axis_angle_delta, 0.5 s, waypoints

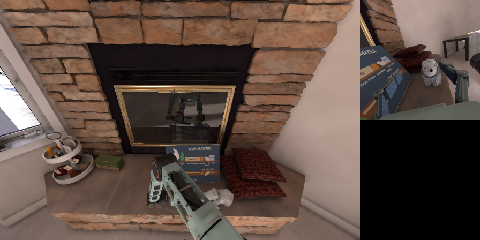R 436 20 151, 23 -97 -6, -97 -23 2, 115. Base. Head 0 31. Camera 10 135 919, 86 0 -51, 0 -100 0

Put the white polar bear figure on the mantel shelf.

position: -3.5 -0.8 -6.0; rotation: 0.09 -0.02 -1.00 4.3
base: 0.0 0.0 0.0
